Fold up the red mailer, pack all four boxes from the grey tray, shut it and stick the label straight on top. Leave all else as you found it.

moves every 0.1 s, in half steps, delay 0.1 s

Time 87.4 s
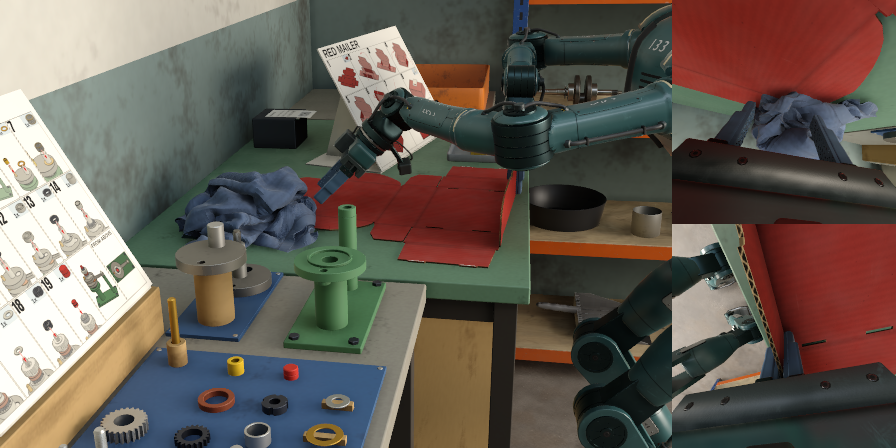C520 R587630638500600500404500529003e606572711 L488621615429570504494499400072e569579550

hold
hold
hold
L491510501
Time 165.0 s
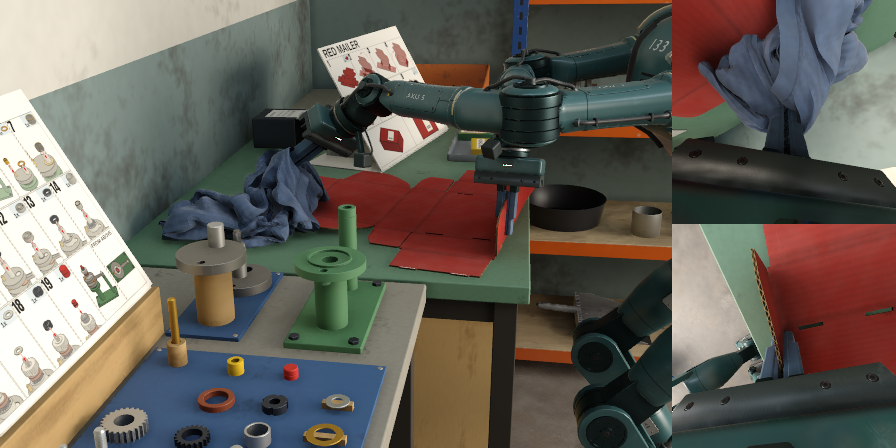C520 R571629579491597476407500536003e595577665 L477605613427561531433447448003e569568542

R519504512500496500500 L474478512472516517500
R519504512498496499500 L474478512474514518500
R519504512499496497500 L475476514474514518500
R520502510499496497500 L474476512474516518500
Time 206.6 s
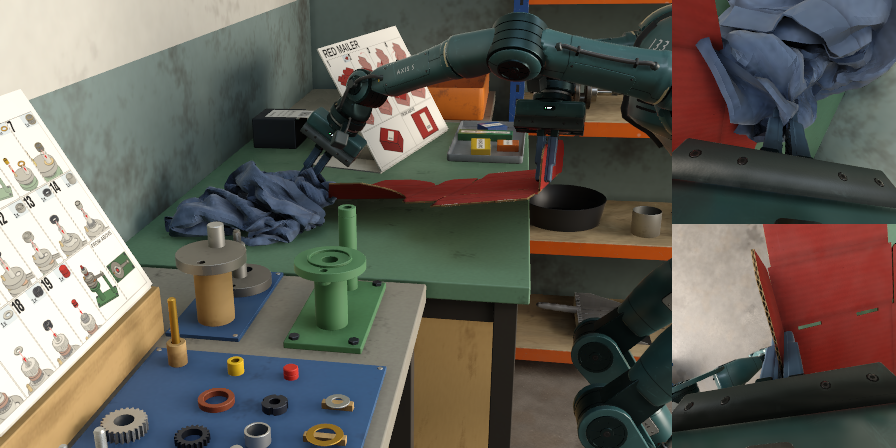C520 R585605577485589458406500533003e595570674 L483616624444581519423441524006e570548569

L483466487512494513500e501484470
L481462482511492515500e500488466
L480470484512492513500e499496470
L475480486512492513500e497508475
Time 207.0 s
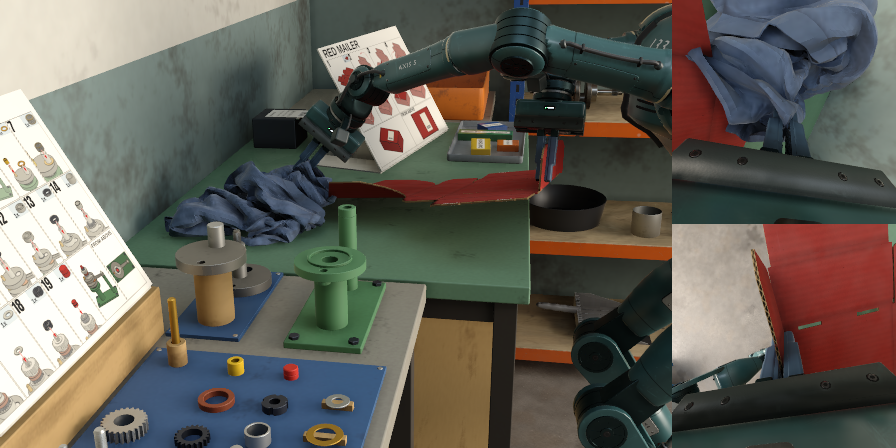C520 R585605577485589458406500533003e595570674 L480611622438575522426434517006e570546564

L471490485513492511500e494516481
L471498487513492511500e494520487
R500500500501498498500 L471500487513490511500e494526487
L471502487512492509500e493530489
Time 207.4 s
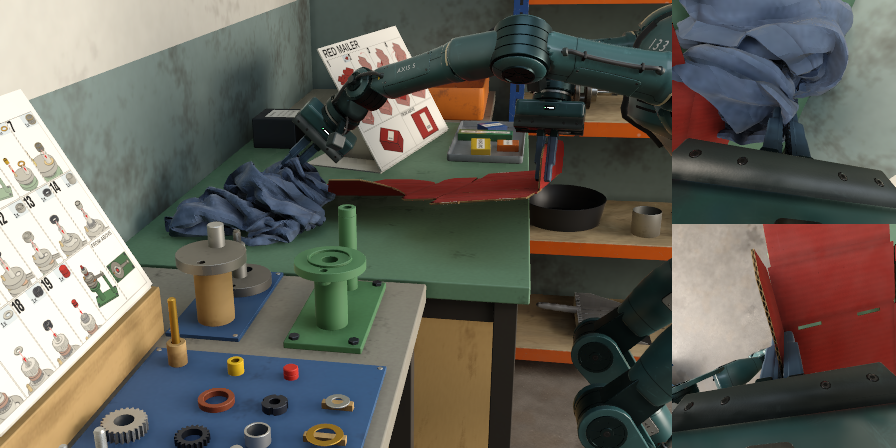C520 R585605577485589457406500533003e595570674 L475608618430567525432427506006e569549560

R503500499 L469502486512492509500e492532493
L469502486512490509500e497532492
L470504489512490509500e497532497
L470502489513492511500e494530500
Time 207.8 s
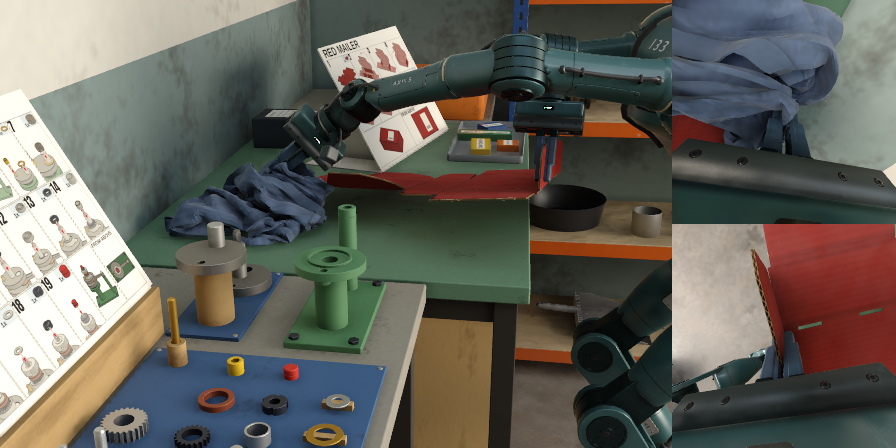C520 R585605577485589458406500533003e595570674 L469609616425561525436423495006e568555558

L470502489511492511500e498522506
L479500492
hold
L496498500501500503500
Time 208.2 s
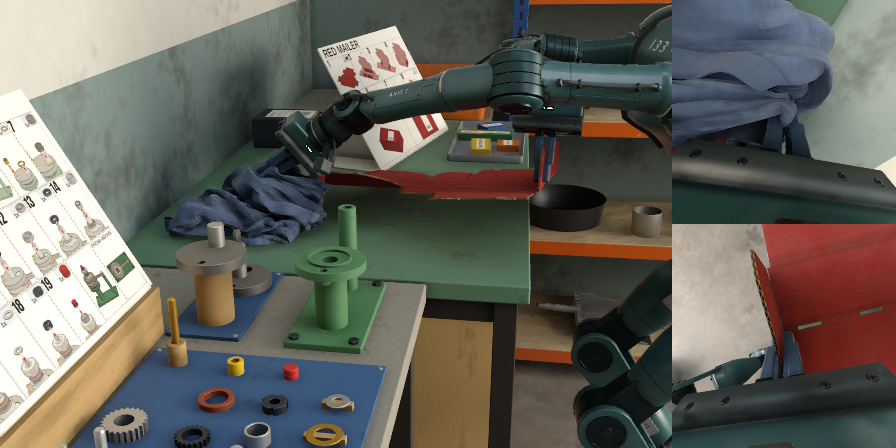C520 R584605577485589458405499532003e595570674 L464610613420555525441421486006e568560558

hold
hold
hold
L497498503
Le500516496
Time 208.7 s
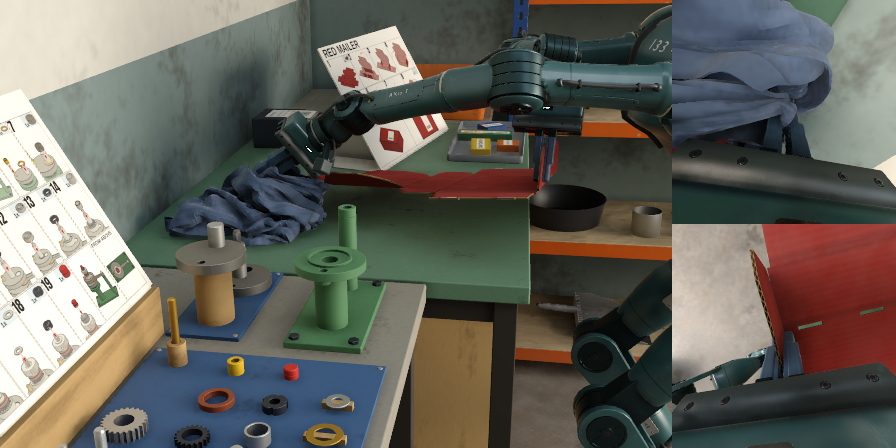C520 R584605577485589458405499532003e595570674 L464610613420555525441420486006e568560558

hold
R512500496 L494500500e499520497
R519500494 L490498503e499522504
R526500493 L487498501
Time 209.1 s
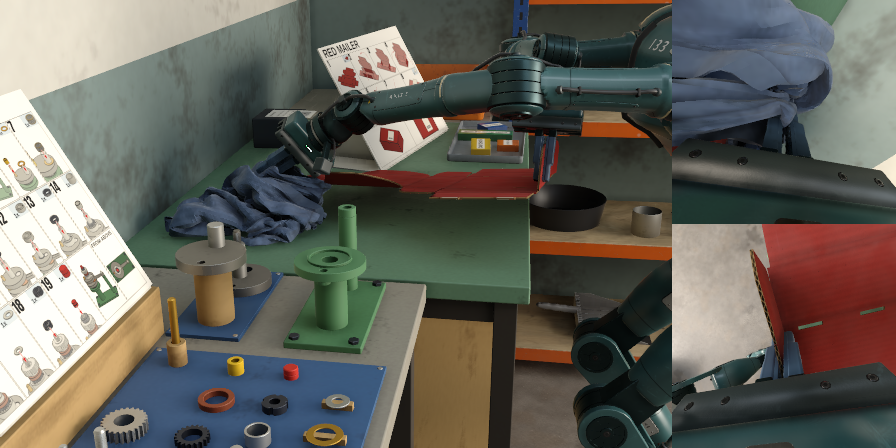C520 R585605577484589458405499532003e595570674 L464609613420555525441420486006e567562557

R529502492 L486498503
R524500492 L490498505
hold
R512500496
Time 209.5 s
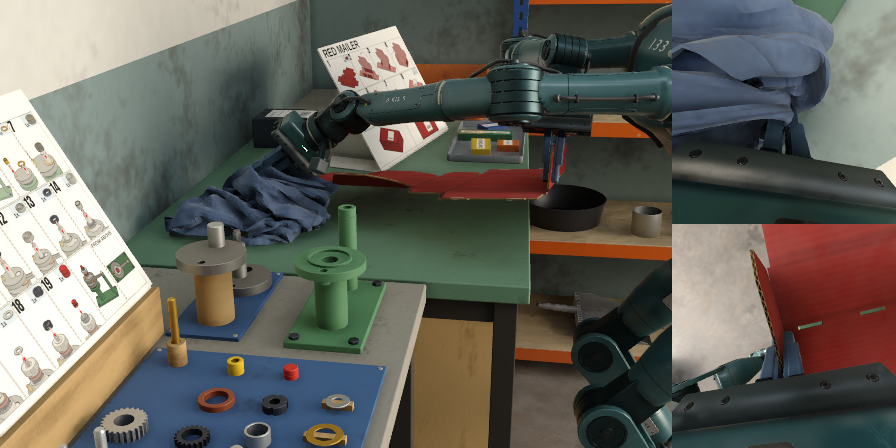C520 R588605576484589458406499533003e595569673 L462610614420555525441421486006e567565559

L496498500
hold
hold
hold
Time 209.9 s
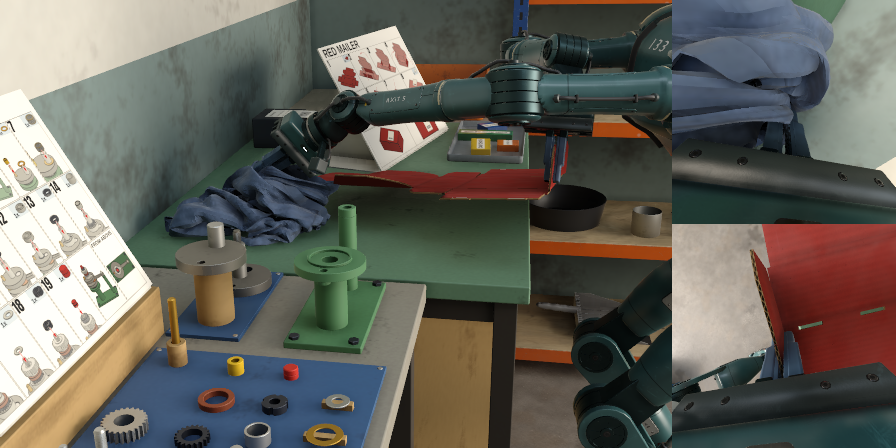C520 R589605575484589458405499533003e595569673 L462610614420555525441420486006e567565559

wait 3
L497498503e500512500
Re501502498 Le501524498
Le501530496
L496498500e500526500
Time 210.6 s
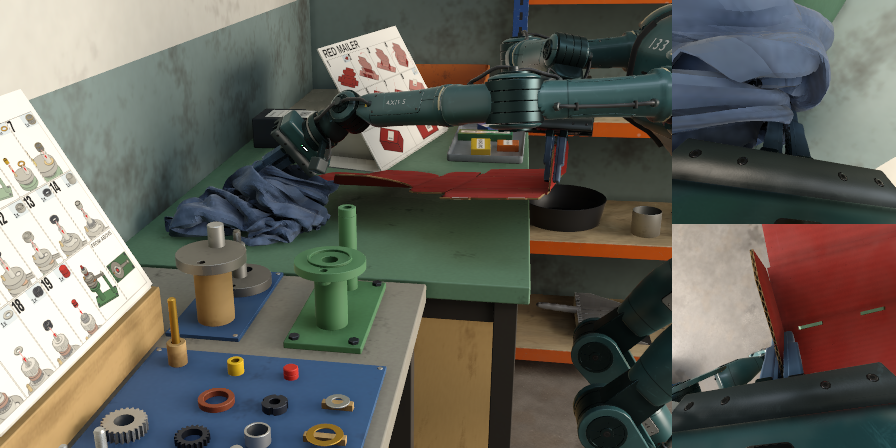C520 R589605575484589458405499533003e595570673 L462609614420555525441421485006e567568558

L495500502499502502500e501530503
L495496502e504528501
R512500496 L496498500e500520504
R519500494
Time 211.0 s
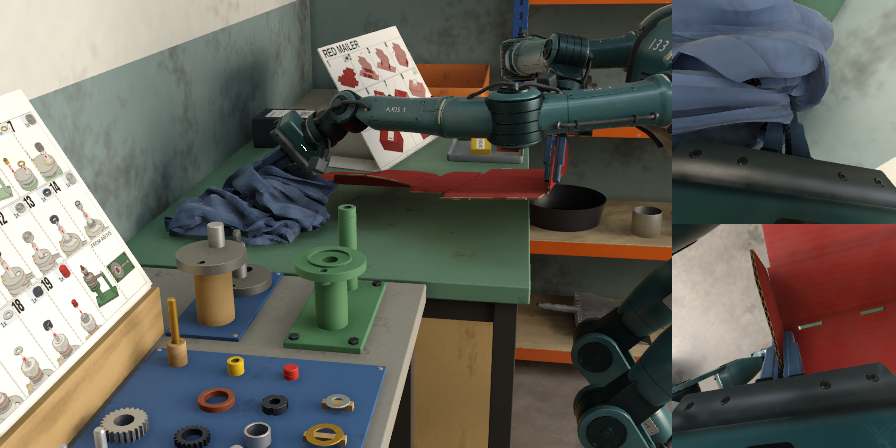C520 R589605575484589458405499533003e595570673 L462609614420555525441421486006e567573558

R524500494 L494498504
R526500493 L492496503
R524502492 L492498503
R522502493 L494498504
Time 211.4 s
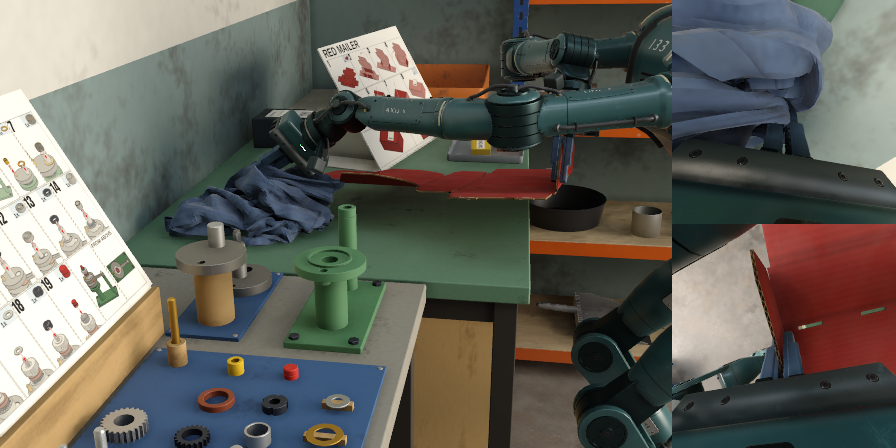C520 R592605575484589458406499533003e595570672 L461609614420555525441421486006e568574558

R522500493 L494498504
hold
hold
hold
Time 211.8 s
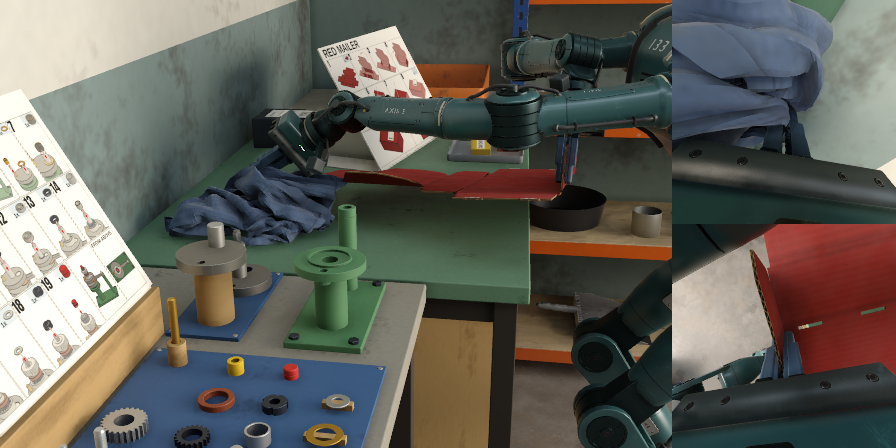C520 R593605574484589458405498533003e595569671 L461610614420555525441421486006e568574559

hold
hold
hold
hold
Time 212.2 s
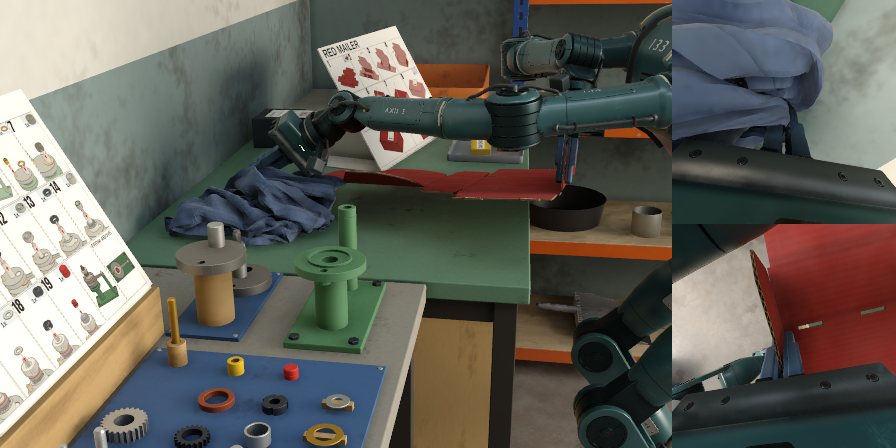C520 R593605574484589458405498533003e595569671 L461610614420555524441421486006e568574559

hold
hold
hold
hold
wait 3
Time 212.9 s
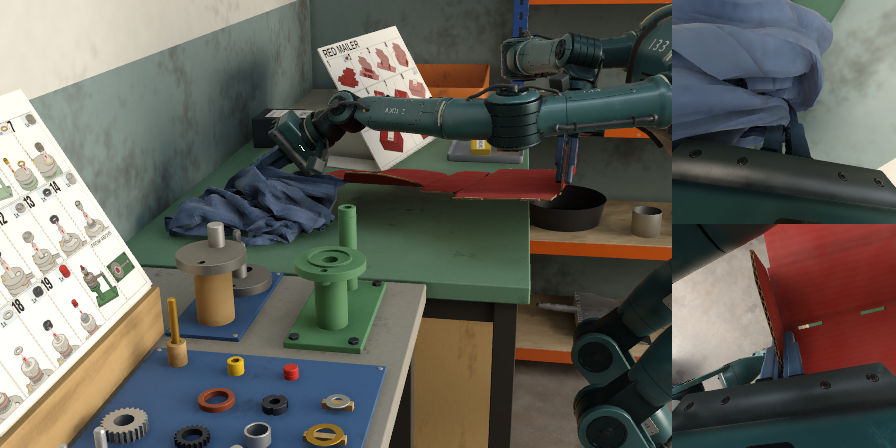C520 R593605574484589458406498533003e595569671 L461610614420555524441421486006e568574559

hold
hold
hold
Le502512505
hold
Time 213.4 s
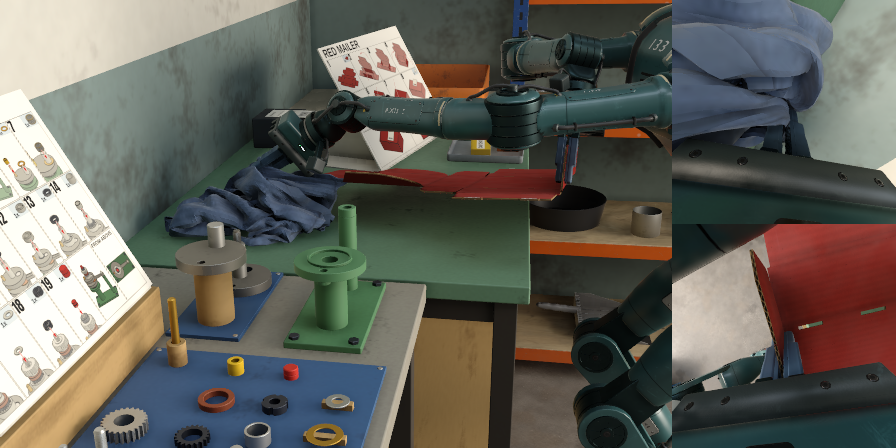C520 R593605574484589458406498533003e595569671 L461609614420555524441421486006e568574559

L496498505501502503500e501522509
Le503524510
Le503522510
R515500495
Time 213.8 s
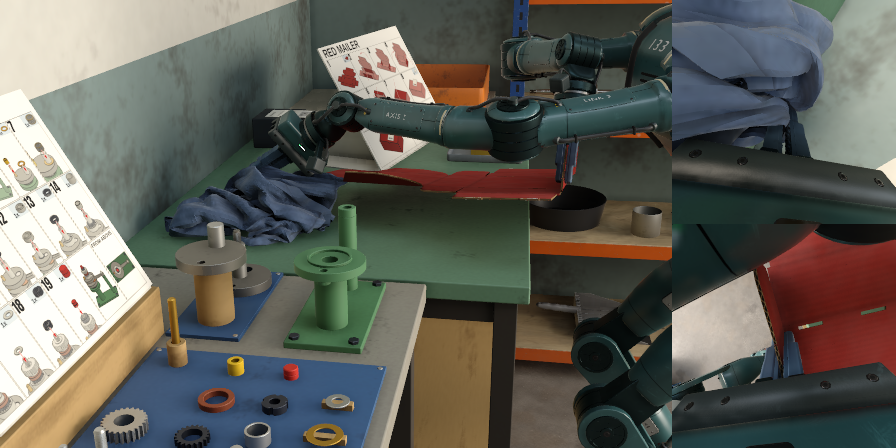C520 R593605574484589458406498533003e595569671 L461609614420555525441421486006e568578559

R522500493 L495498502e503512508
R529500492 L494496504
R533500491
R536500490 L492498505
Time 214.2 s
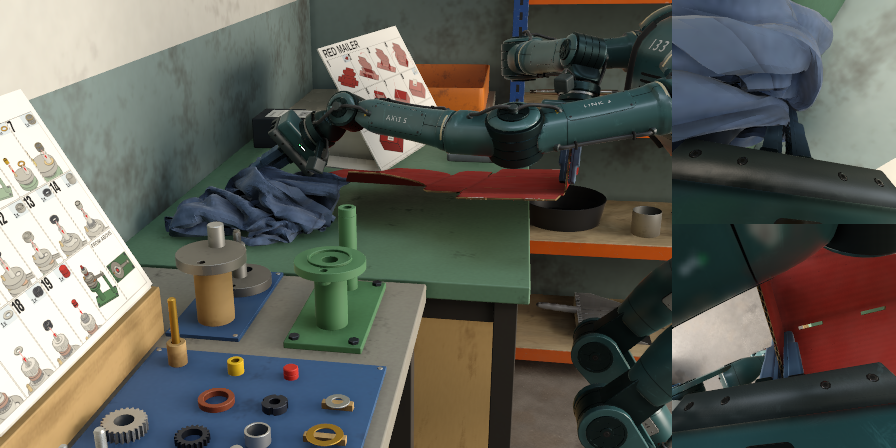C520 R595605574483589458406498533003e595569670 L461610614420555525441421486006e568581560

R537500486
R537500486
R522500493
hold
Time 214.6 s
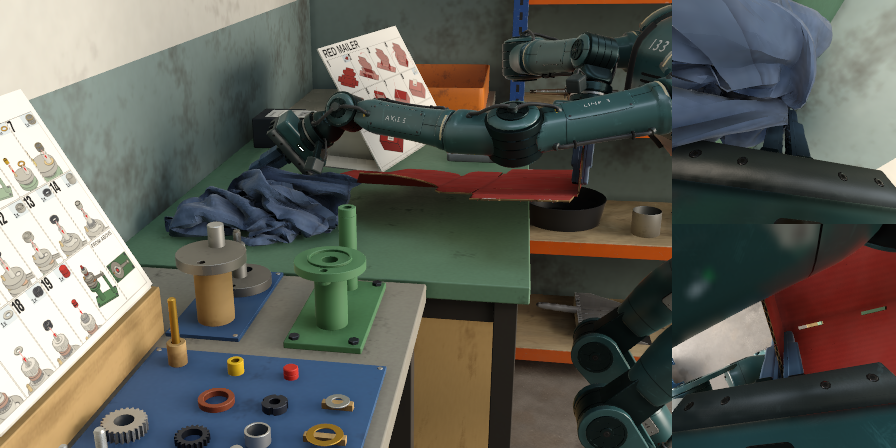C520 R599605572484589458405499533003e595569668 L460610614420555525441421485006e568580561

hold
hold
hold
hold
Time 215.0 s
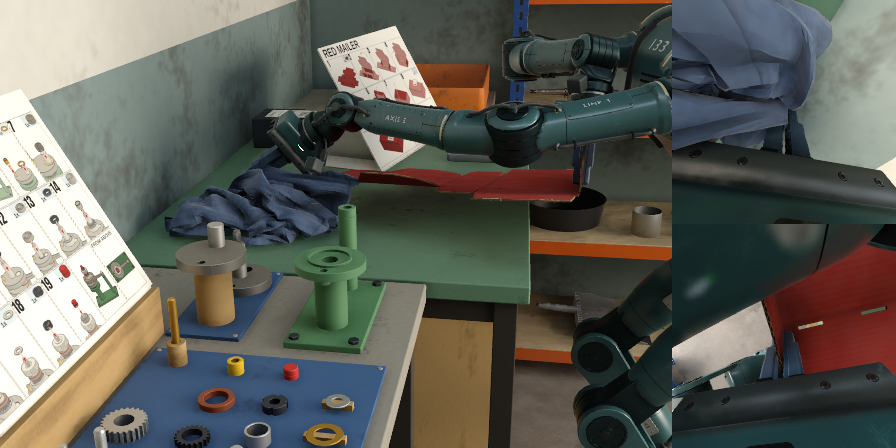C520 R600605572484589458405499533003e595569668 L461610614420555525441421485006e568580561

hold
hold
hold
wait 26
Le503510508
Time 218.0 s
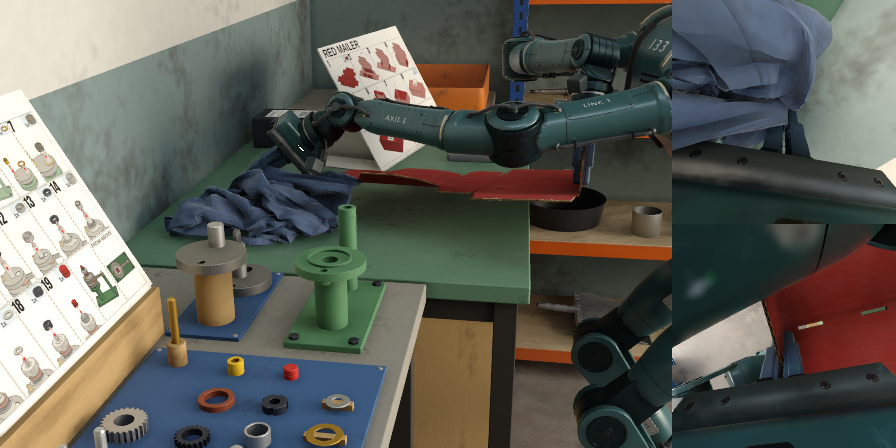C520 R600605572484589458405499533003e595569668 L460610614420555525441421485006e568580561

hold
L496498505e504512512
R503504499 L496486499e503512508
R487518501504500495500 L501468487500498504500e502510488
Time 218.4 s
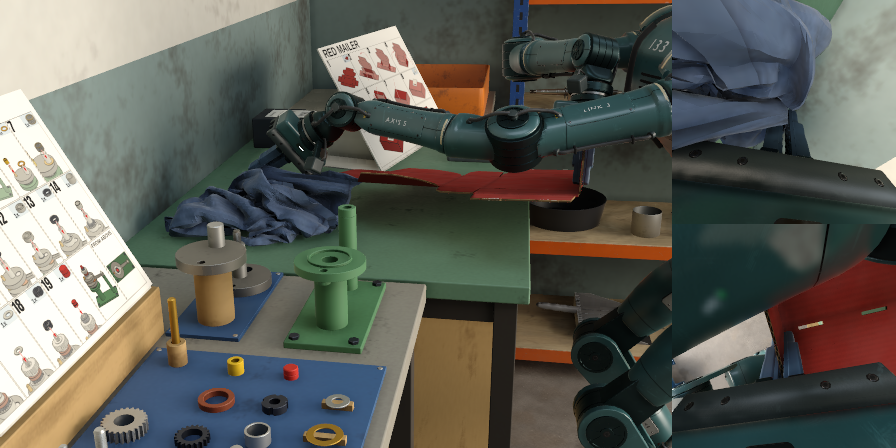C520 R599605572484589458405499532003e595569668 L460609614420555525441421485006e569582562

R471530502507500494500 L502450477501496509500
R464536505509502493500 L502442471503496510500
R460534509508502495500 L504442472502496507495
R459534508508502497500 L506442472502496507500
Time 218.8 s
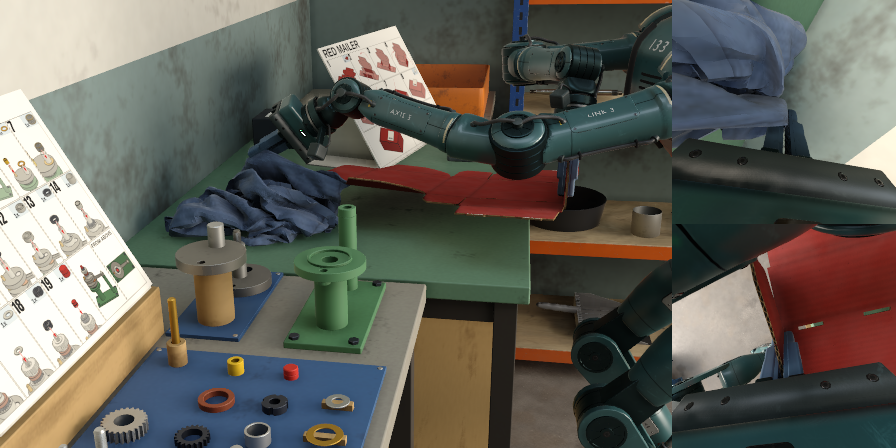C520 R593611573487592462405500532003e595571668 L461599608417550523446418482005e569584557

R463530507508502497500 L502446471501496509500
R473522505 L493456463503494510500
R484514503503500497500 L482464457502492511500
L475474452501490513500
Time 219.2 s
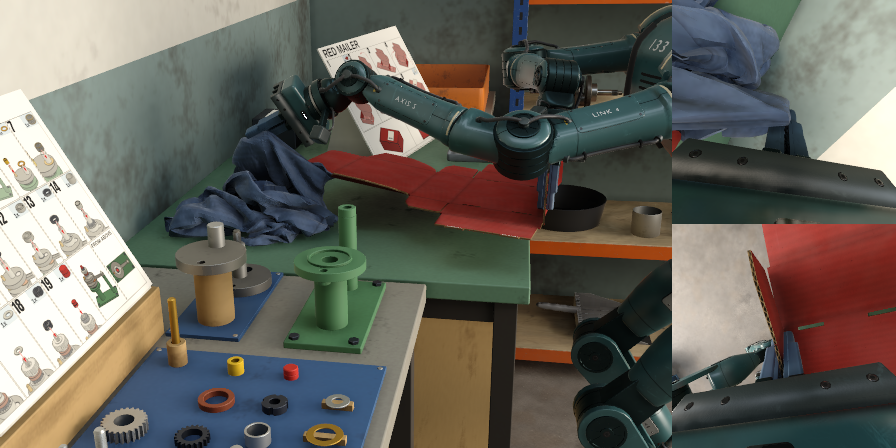C520 R586617574488593466405500532003e595573668 L460589601413545519452415479003e569582550

R499502502 L472482451503490514500
L470492454504490512500
L476504463501492509500
L481520476500496506500
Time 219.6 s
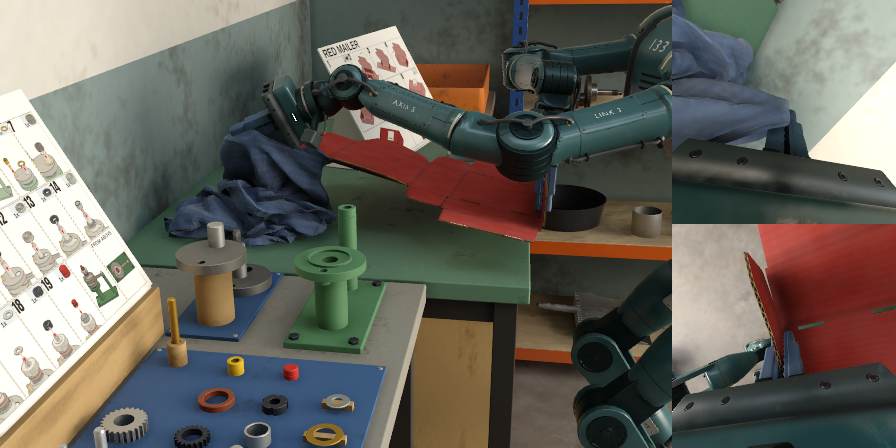C520 R585617574489594466405500530003e595573667 L455586591408537514461412474003e570582548

L485534484501496503500
L489546494500498500500
L492552499
L491556501
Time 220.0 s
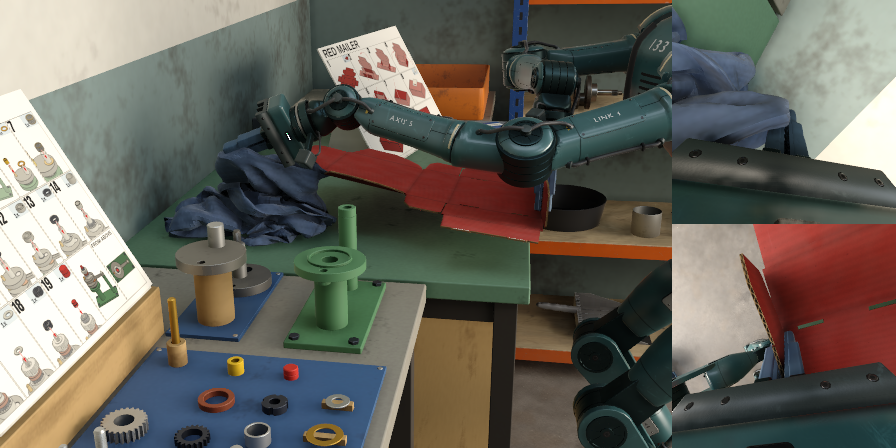C520 R585617574489593466405500530004e595573668 L452594588407535512463411474003e570584549

L491556501501500498500
L493556502500500496500
L496544500
L497524501
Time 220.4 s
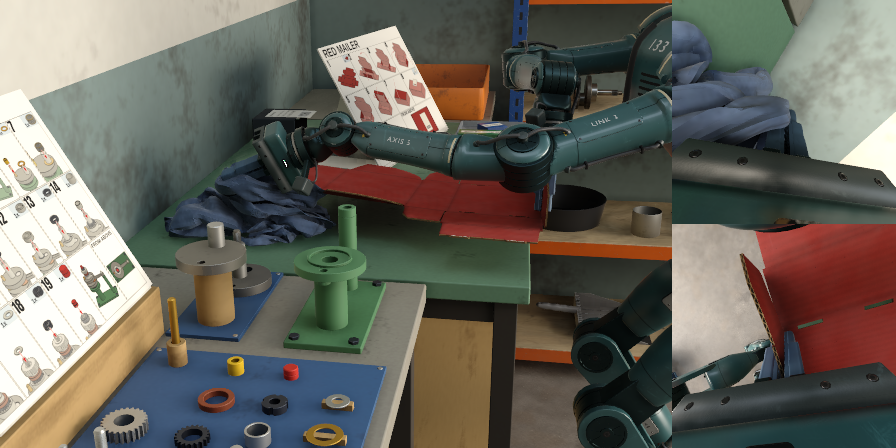C520 R585617574489593466405500530004e595573668 L451606588408537512461412474003e570588552

L498508499
hold
hold
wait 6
R510500502501500498500
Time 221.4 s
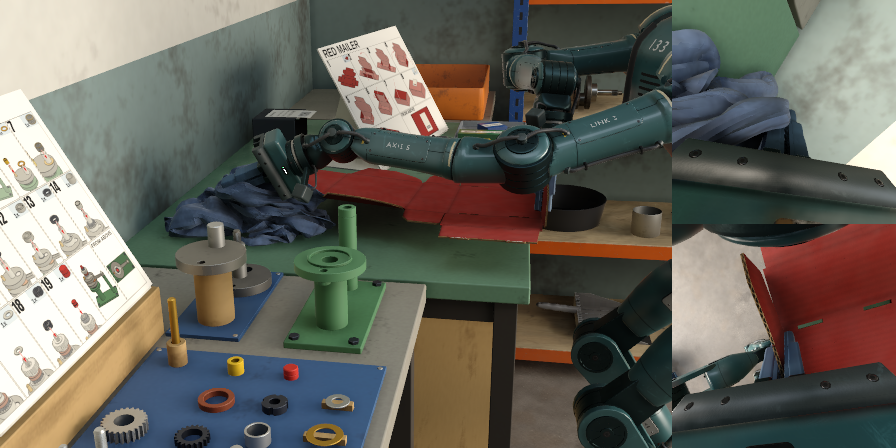C520 R585617574489593466405500530004e595573668 L451608588408537512461412474003e571588553

R520502503498496499500
R525504503498494499500
R525504503499492497500
R526502504499492497500
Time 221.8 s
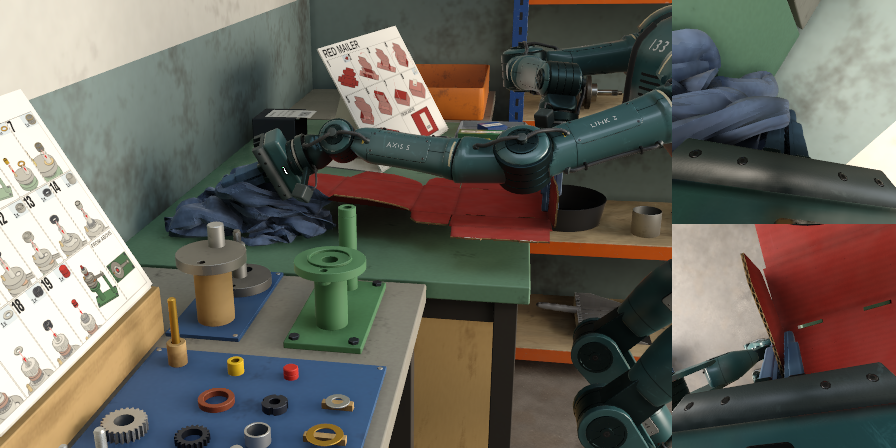C520 R589618574490593464403499525004e595574669 L451608588408537512461412474003e571588553

R526502504499492497500
R526504504499492497500
R529504502499492497500
R531504503499492497500
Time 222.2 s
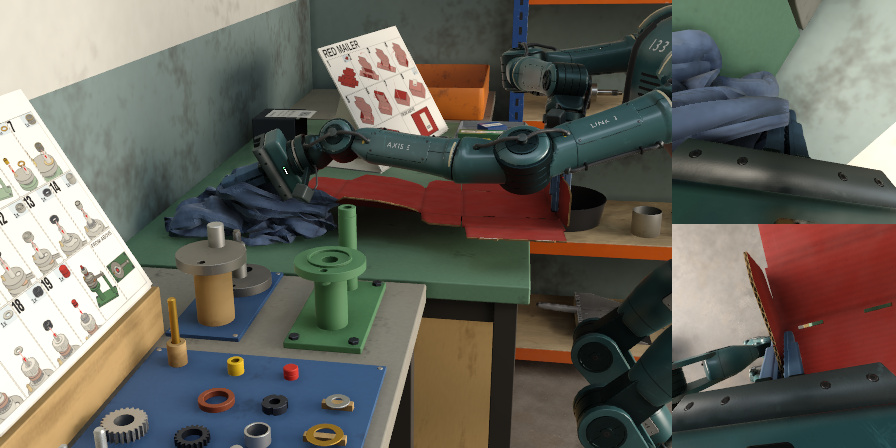C520 R593618575492592463402498517003e595575671 L451608588408538512460412474003e571589553

R532504501498492495500
R526502499498494493500
hold
hold
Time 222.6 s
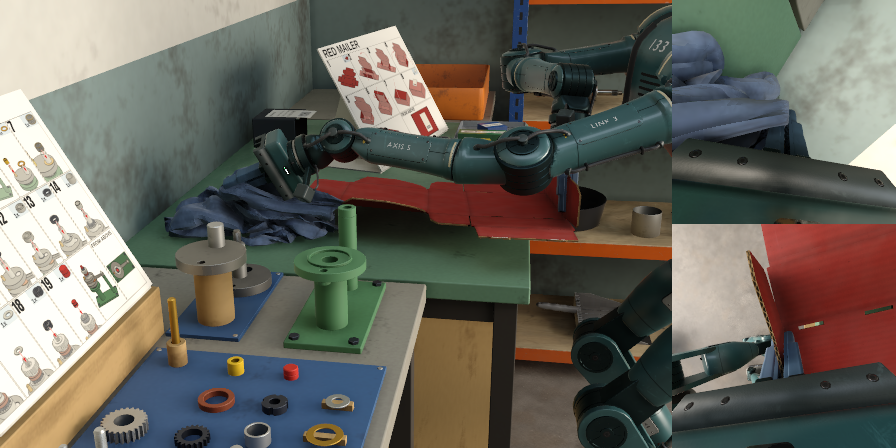C520 R596619576493592462401497512003e595575672 L451609588409539512460412474003e571589553

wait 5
R524502498500498494500
R534502500
R539502500498496493500
R541502499
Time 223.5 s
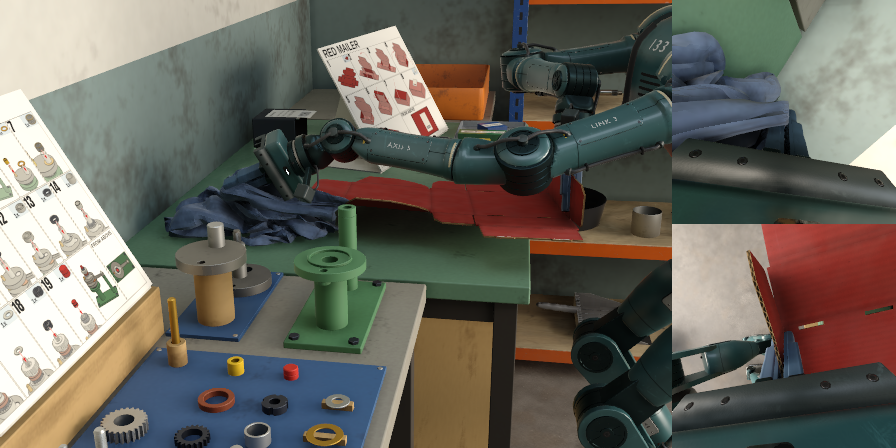C520 R598619576492592462401497512003e595575672 L452609588409539512459413474003e571589552

R543502499499496491500
R546502498
R525500501499498497500
R523500502
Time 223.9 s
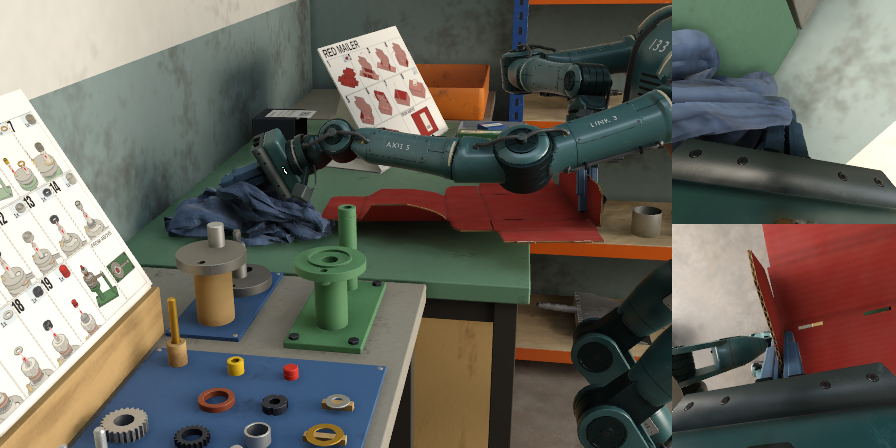C520 R605619577497592462400500509003e595576672 L450608588408537512461412474003e571588553

R523500502498498499500
R521500501498498499500
R513500501
hold
